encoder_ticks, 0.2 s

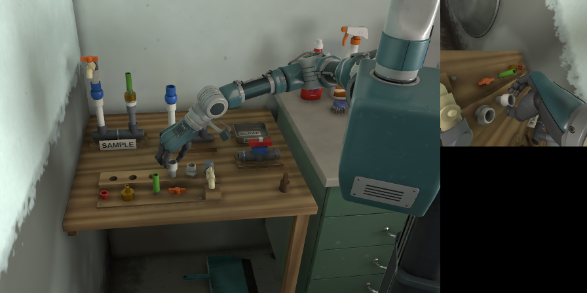R joints 51 58 -69 101 58 -41 -17, 570 -199 78, 28 -19 -94, 56 83 0, 28, tips 15 24 124, 24 67 126, 6 67 125, -10 40 66, -22 39 59. Torso joints 741. Base. Camera 131 734 793, 25 -80 -54, -95 -32 3
2633,2713,1258,3201,2713,1585,1857,28,15,24,124,24,67,126,6,67,125,-10,40,66,-22,39,59,741,0,0,2048

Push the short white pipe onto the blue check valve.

2624,2708,1255,3191,2706,1595,1855,23,15,27,124,24,64,126,6,66,125,-10,40,66,-21,39,59,741,0,0,2048
